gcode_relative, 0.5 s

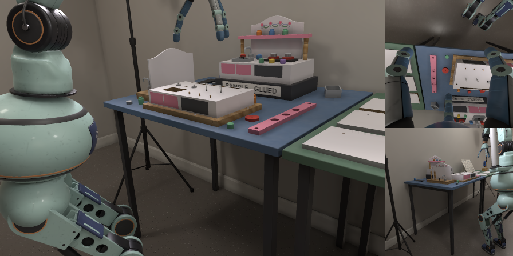R 370 -161 1036, 0 0 -100, 0 100 0, 142, tips 0 -82 147, 71 41 147, -71 41 147. Base. Camera 76 -904 1060, 29 90 -32, 94 -32 -7

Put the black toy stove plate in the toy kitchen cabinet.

G91 G1 X-0.5 Y0.4 Z-51.3
